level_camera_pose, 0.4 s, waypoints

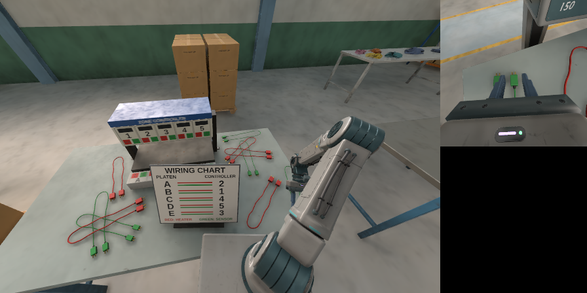R 382 716 305, -10 65 -76, -99 0 13, 35. Base. Camera 765, 0 70 71, 100 0 0
R595679326490565424401500513035 B500500500

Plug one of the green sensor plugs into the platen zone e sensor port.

R595687324489565424401500514035
